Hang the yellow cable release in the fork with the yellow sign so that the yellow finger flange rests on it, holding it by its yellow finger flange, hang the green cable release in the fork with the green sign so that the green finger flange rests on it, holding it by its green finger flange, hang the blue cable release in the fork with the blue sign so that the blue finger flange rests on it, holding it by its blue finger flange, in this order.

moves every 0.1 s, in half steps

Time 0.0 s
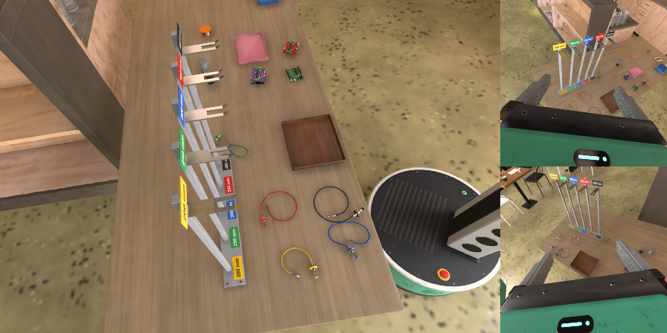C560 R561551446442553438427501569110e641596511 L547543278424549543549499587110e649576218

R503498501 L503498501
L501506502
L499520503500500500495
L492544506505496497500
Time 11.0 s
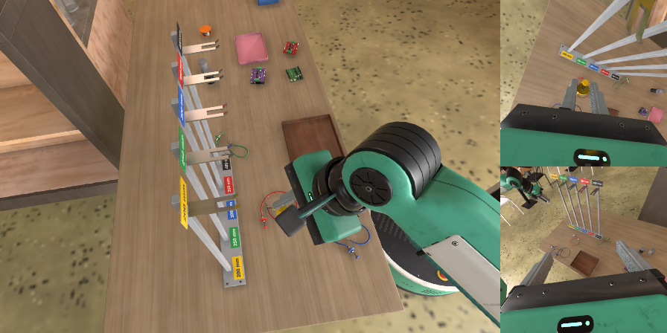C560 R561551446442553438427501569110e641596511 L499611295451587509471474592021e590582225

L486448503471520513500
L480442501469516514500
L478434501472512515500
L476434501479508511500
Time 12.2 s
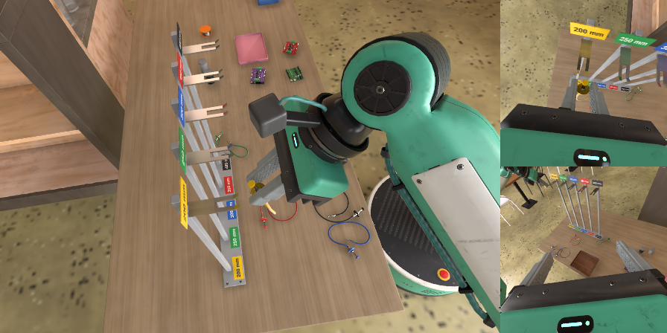C560 R561551446442553438427501569110e642596511 L490590295441580492486499599021e574587233

hold
L505498502
hold
hold
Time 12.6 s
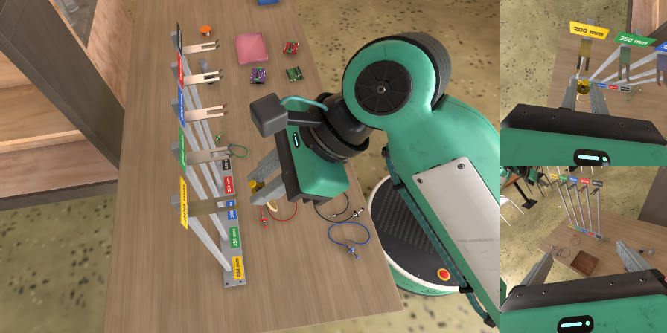C560 R561551446442553438427501569110e642596511 L490590295441580492486499599021e575587233

hold
hold
hold
hold
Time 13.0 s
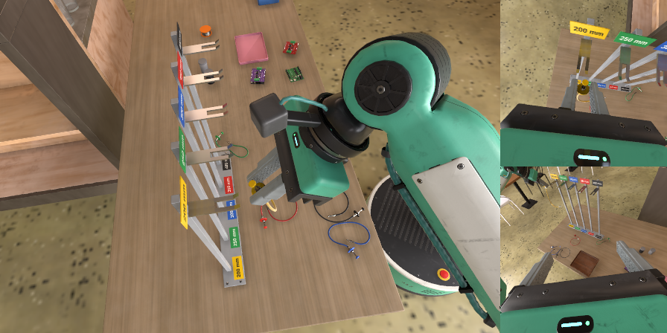C560 R561551446442553438427501569110e641596511 L490590295441580492486499599021e575587233

hold
hold
hold
hold
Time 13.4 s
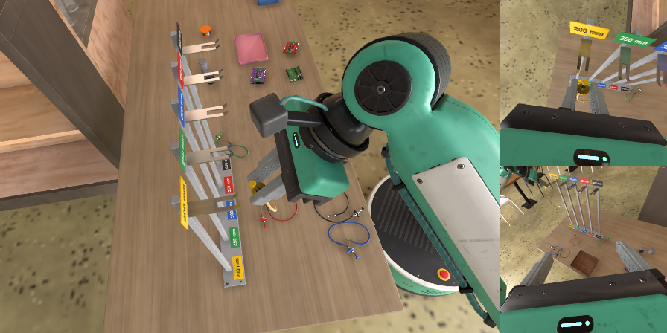C560 R561551446442553438427501569110e641596511 L490590295441580492486499599021e575587233

hold
hold
hold
L494496494498498501500
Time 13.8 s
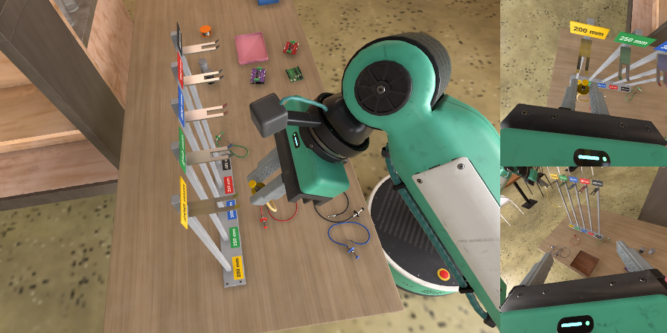C560 R561551446442553438427501569110e641596511 L490590295441580492486499599021e575587233

L483496489
L477498492
L478498496
L478500496
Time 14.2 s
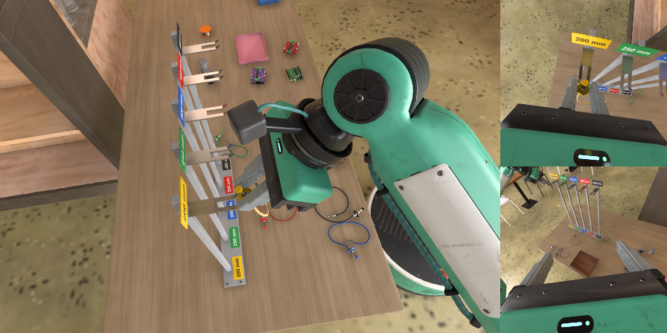C560 R561551446442553438427501569110e642596511 L485590293441580491486500599021e572588235

L476500497
L477502494
L479504495
L485506497
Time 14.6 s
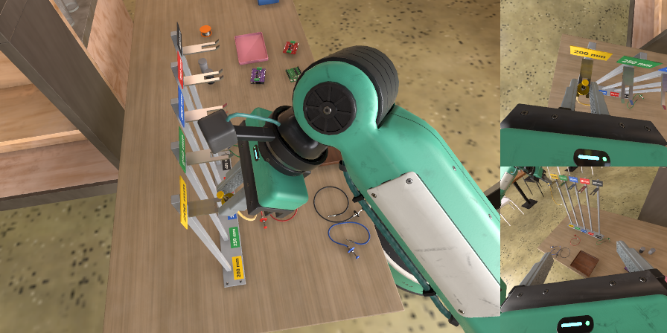C560 R561551446442553438427501569110e642596511 L479591291441580491485500599021e570589237

L491504500
L498500501
L503498501
hold
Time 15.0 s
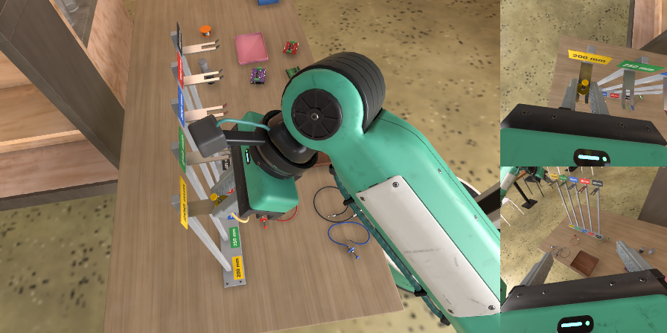C560 R561551446442553438427501569110e642596511 L478592291441580491485500599021e569590237

hold
hold
hold
hold
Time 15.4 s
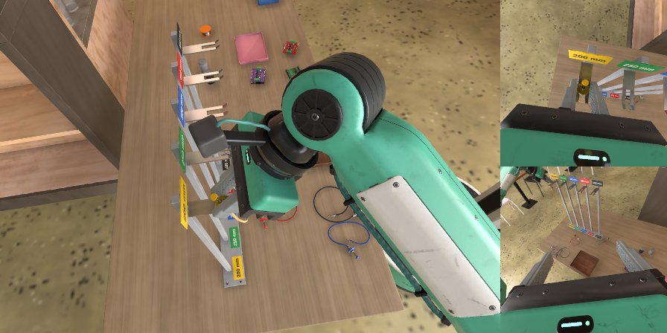C560 R561551446442553438427501569110e642596511 L478592291440580491485500599021e569590237

hold
hold
hold
hold
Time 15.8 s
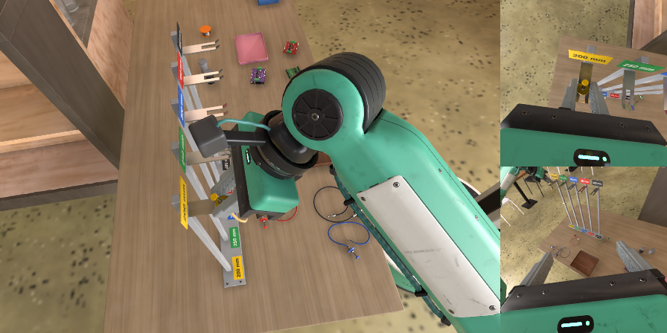C560 R561551446442553438427501569110e642596511 L478592291440580491485500599021e569590237

hold
hold
hold
hold
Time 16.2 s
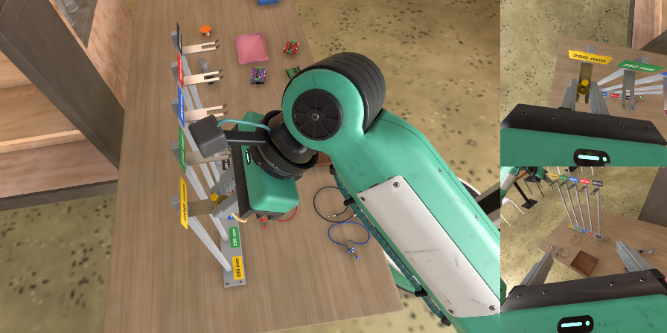C560 R561551446442553438427501569110e642596511 L478592291440580491485500599021e569590237

hold
hold
hold
hold
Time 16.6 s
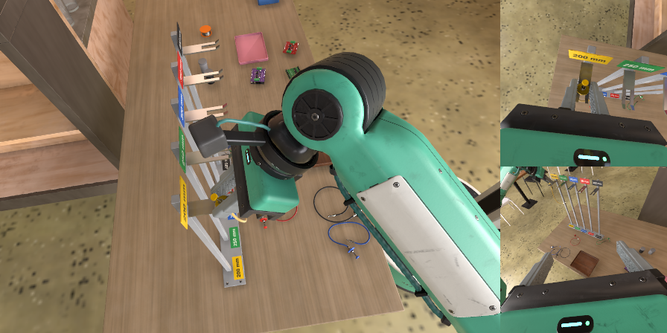C560 R561551446442553438427501569110e642596511 L478592291440580491485500599021e569590237

hold
L503498501500500500506
hold
hold
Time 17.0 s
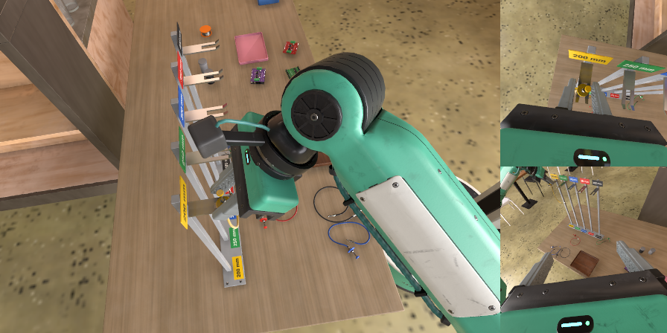C560 R561551446442553438427501569110e642596511 L477592291441580491485500599027e569590237

hold
hold
hold
hold
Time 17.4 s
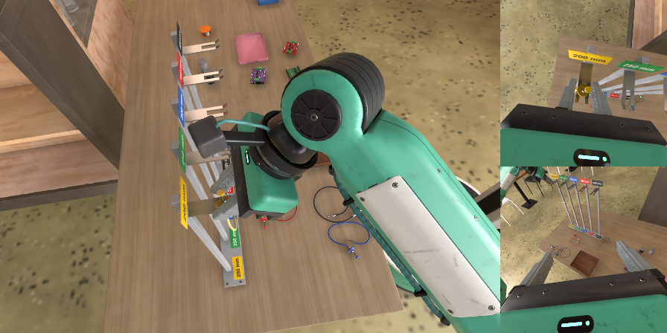C560 R561551446442553438427501569110e642596511 L477592291441580491485500599027e569590237

hold
L514494501500500500513
L524490503
L540486508498500501500
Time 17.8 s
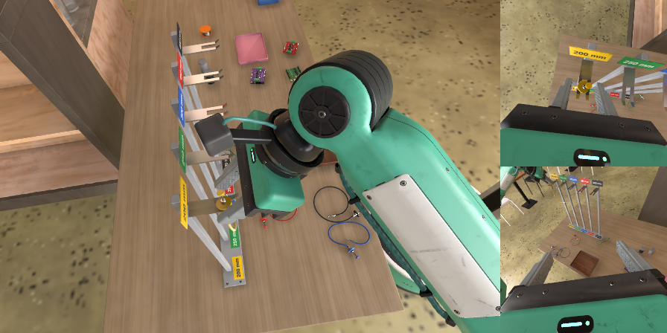C560 R561551446442553438427501569110e642596511 L480591292441580491485500599040e570589236

L552484518
L555488534498504501500
L553496553496506500500
L544510574490512498500e464508526
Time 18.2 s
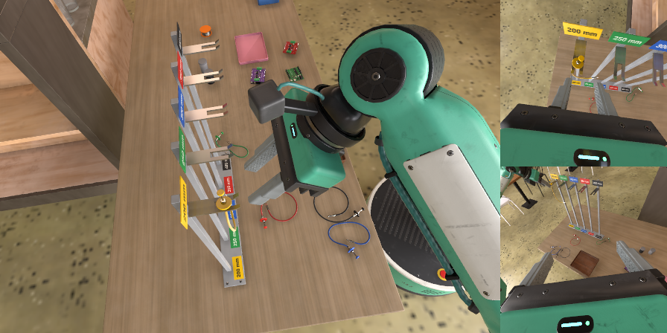C560 R561551446442553438427501569110e642596511 L491590299440579491488502599040e571589236

L533518587485520497500e450510538
L522522584482526496500e447516549
L513522577480530497500e449518550
L508522570478530496500
